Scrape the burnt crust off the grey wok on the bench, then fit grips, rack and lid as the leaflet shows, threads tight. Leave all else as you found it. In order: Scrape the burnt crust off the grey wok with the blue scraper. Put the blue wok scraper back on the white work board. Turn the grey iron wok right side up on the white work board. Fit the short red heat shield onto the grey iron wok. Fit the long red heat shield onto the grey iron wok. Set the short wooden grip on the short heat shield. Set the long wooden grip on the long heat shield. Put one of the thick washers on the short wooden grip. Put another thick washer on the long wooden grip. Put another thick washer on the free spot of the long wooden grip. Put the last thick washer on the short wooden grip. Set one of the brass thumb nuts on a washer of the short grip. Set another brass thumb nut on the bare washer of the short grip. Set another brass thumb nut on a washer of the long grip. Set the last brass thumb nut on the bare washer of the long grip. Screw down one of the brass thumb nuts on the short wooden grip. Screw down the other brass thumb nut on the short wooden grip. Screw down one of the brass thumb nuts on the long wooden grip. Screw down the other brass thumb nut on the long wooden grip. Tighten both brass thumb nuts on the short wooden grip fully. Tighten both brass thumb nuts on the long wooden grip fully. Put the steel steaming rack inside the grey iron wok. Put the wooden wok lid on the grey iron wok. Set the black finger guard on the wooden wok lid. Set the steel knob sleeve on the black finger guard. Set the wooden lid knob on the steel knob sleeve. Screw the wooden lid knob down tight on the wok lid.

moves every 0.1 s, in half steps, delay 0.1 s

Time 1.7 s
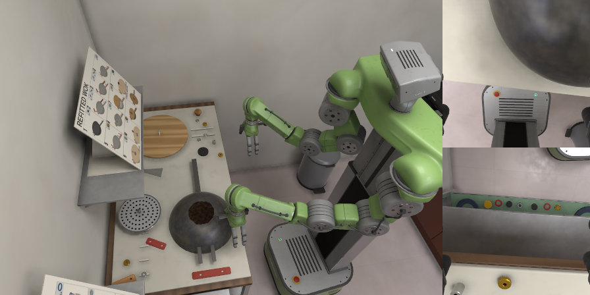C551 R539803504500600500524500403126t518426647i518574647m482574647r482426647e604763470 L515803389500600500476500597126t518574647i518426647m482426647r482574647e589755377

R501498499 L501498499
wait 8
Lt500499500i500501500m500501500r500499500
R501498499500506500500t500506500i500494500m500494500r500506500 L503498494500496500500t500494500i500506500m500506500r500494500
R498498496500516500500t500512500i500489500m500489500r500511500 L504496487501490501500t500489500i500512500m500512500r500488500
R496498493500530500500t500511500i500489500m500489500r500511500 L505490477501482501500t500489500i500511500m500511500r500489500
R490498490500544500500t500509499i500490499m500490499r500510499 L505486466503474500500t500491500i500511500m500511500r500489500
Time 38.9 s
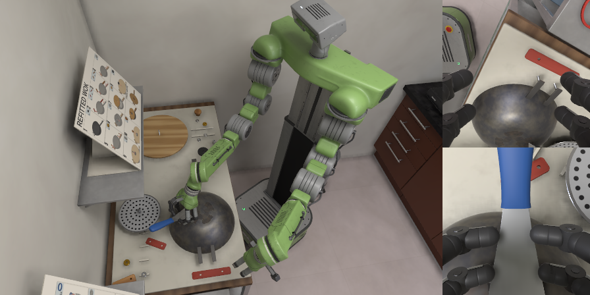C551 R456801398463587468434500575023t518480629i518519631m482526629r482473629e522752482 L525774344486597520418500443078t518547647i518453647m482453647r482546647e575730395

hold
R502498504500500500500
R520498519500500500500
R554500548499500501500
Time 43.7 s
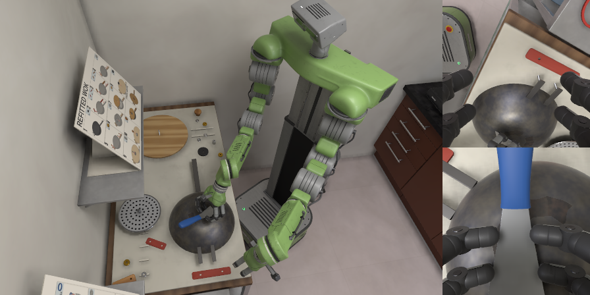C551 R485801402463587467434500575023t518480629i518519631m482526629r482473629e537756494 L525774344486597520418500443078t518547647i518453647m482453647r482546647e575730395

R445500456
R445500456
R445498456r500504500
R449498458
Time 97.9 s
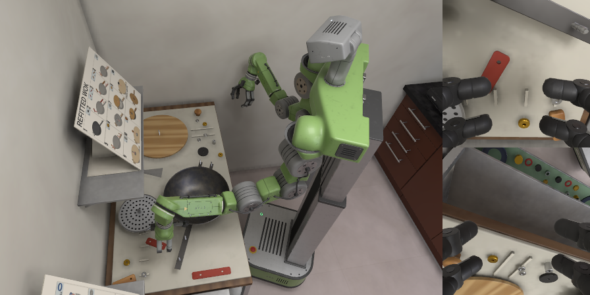C551 R532800576469592476560500420066t518459642i518541643m482541642r482459643e585761524 L443801374486599496511498401040t518528631i518472630m482471630r482529630e525754396

L482584516500542489500
L481558518500544489500
L481534518501544487500
L485516516501538490500
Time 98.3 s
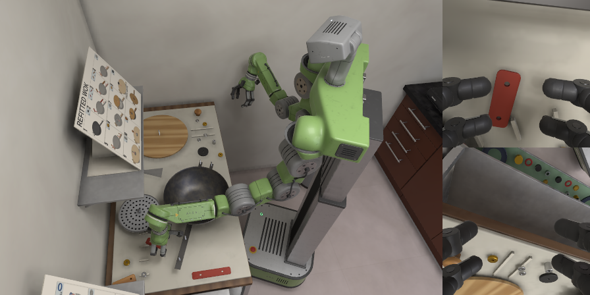C551 R532800576469592476560500420066t518459642i518541643m482541642r482459643e585761524 L438817378496600499478499402040t518528631i518472630m482471630r482529630e516757396

L491506513501528493500
L497502506500516497500
L501502501
L501500499500502500500
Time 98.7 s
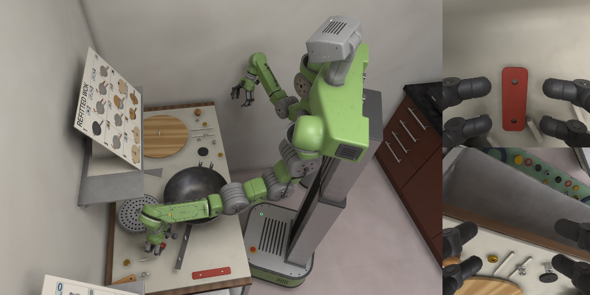C551 R532800576469592476560500420066t518459642i518541643m482541642r482459643e585761524 L437819380500600500465500406040t518528631i518472630m482471630r482529630e513756396

hold
L500498500
hold
L501500501
L501506501
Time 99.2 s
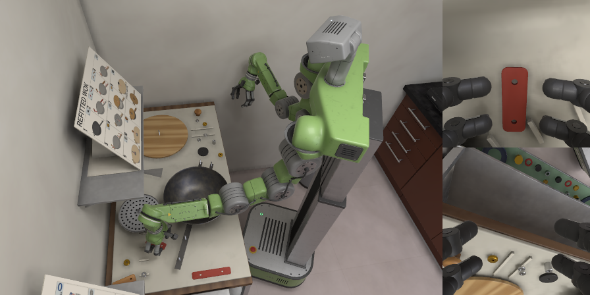C551 R532800576469592476560500420066t518459642i518541643m482541642r482459643e585761524 L437819380500600500464500407040t518528631i518472630m482471630r482529630e513756396

L499516501
L497528503
L493538504500498500500
L496540504
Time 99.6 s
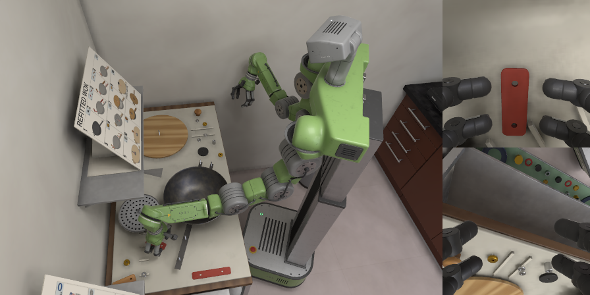C551 R532800576469592476560500420066t518459642i518541643m482541642r482459643e585761524 L436823380500600500465500406040t518528631i518472630m482471630r482529630e511757396

L497530503
L501518501
L501508501
L503502500
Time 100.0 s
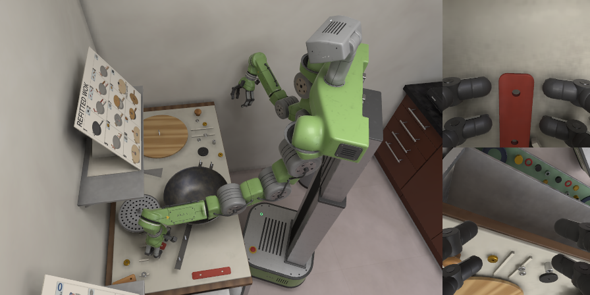C551 R532800576469592476560500420066t518459642i518541643m482541642r482459643e585761524 L435829381500600500465500406040t518528631i518472630m482471630r482529630e511758396

hold
hold
Lt500497500i500502500m500503500r500498500
Lt500491500i500508500m500508500r500492500
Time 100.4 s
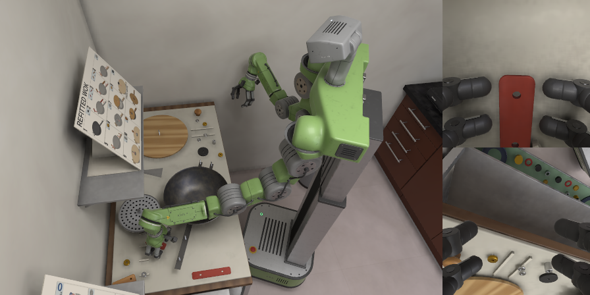C551 R532800576469592476560500420066t518459642i518541643m482541642r482459643e585761524 L435829381500600500465500406039t518527631i518472630m482472630r482528630e511758396

Lt500494500i500505500m500506500r500494500
Lt500498499i500505499m500504499r500496499
Lt500496497i500508496m500508496r500492496
Lt500494497i500511495m500511495r500489495
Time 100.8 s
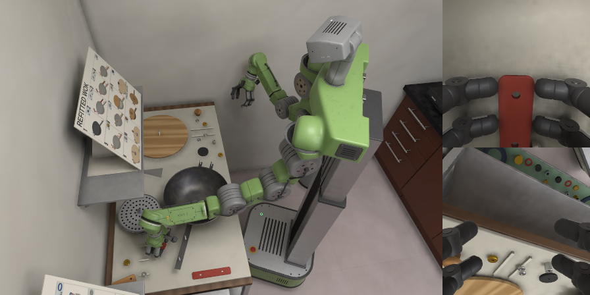C551 R532800576469592476560500420066t518459642i518541643m482541642r482459643e585761524 L435829381500600500465500406027t518522630i518479630m482478630r482522630e511758396

Li500508497m500508497r500492497
hold
Li500509497m500508497r500492497
Lt500495497i500510496m500509496r500491496
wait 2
L501498499
L501496499
L503488500
L507478501500500503500
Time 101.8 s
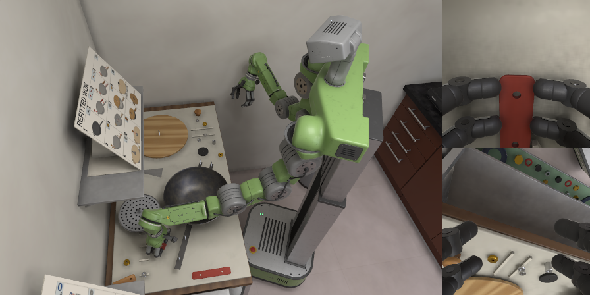C551 R532800576469592476560500420066t518459642i518541643m482541642r482459643e585761524 L435829381500600500465500406024t518520630i518480629m482480629r482520629e511758396

L517460502499500507500
L531444505496500513500
L547426511496500519500
L562416522497500524500
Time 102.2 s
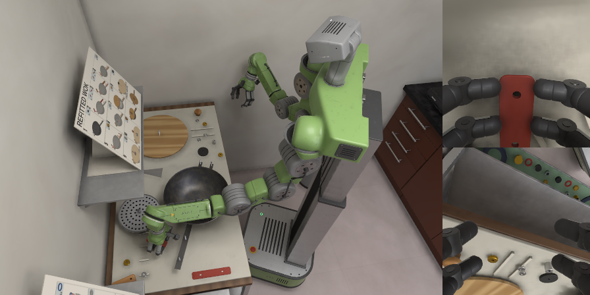C551 R532800576469592476560500420066t518459642i518541643m482541642r482459643e585761524 L439820381493600498465496406024t518520630i518480629m482480629r482520629e522761398

L569416535498500520500
L571426550499498510500
L566440570501496496500
L564454587504496484500
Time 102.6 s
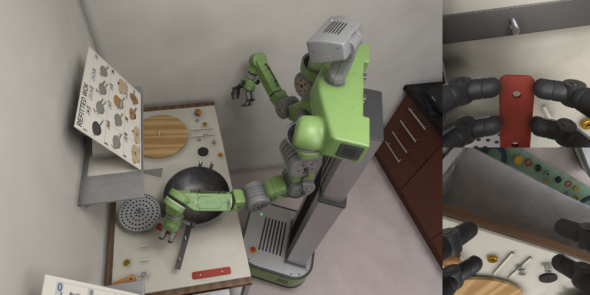C551 R532800576469592476560500420066t518459642i518541643m482541642r482459643e585761524 L452804390481598496467490406024t518520630i518480629m482480629r482520629e538762403

L560464597505496477500
L560470603505496477500
L558480604505496480500e515472522
L559488607504496484500e518490522
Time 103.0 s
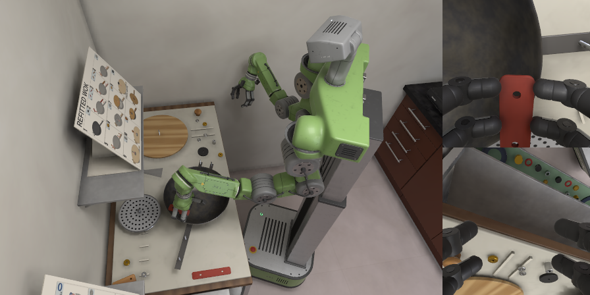C551 R532800576469592476560500420066t518459642i518541643m482541642r482459643e585761524 L463797407493600498469496405024t518520630i518480629m482480629r482520629e542756407

L556500610503496491500
L556510613503496494500e525504520
L555514614503496497500e520508519
L553514613501496499500e516506521
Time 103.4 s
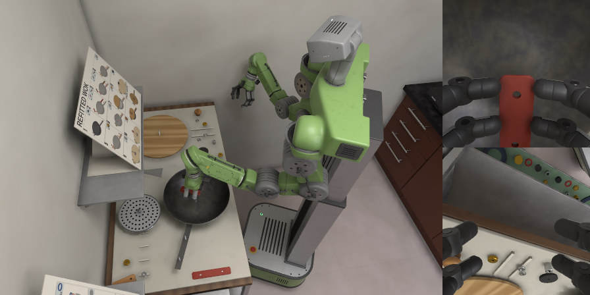C551 R532800576469592476560500420066t518459642i518541643m482541642r482459643e585761524 L474797429499600499472499404024t518520630i518480629m482480629r482520629e546755412

L552514614501494499500e511502521
L552514614e505500524
L555516614504496498500e502500527
L553514613503494500500e498498531
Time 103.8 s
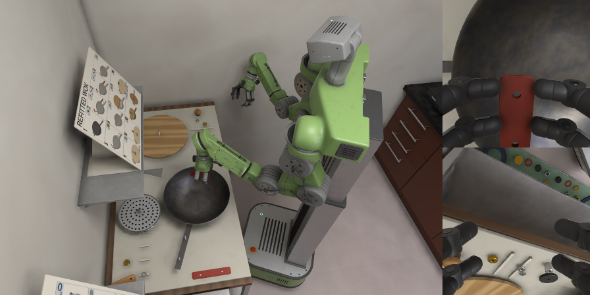C551 R532800576469592476560500420066t518459642i518541643m482541642r482459643e585761524 L485800456499600499475499403024t518520630i518480629m482480629r482520629e549756417

L550514607e494498536
L547514599501496499500e493498537
L538514577
L526510554503498500500
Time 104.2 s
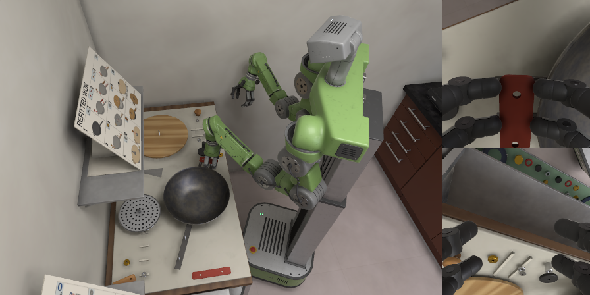C551 R532800576469592476560500420066t518459642i518541643m482541642r482459643e585761524 L495803477500600499478499402024t518520630i518480629m482480629r482520629e548755425

L515508528503498500500
L507506510
L503502500
L501500499
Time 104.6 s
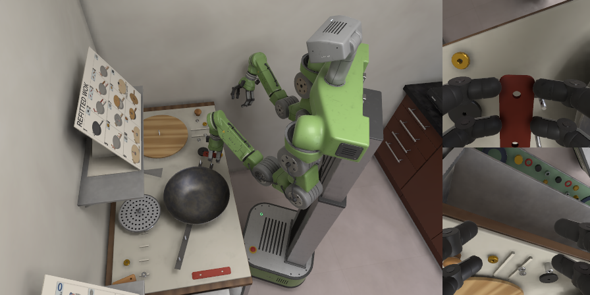C551 R532800576469592476560500420066t518459642i518541643m482541642r482459643e585761524 L497804483500600500479500402024t518520630i518480629m482480629r482520629e548756426

hold
hold
L497500494
L490502488
L478504479
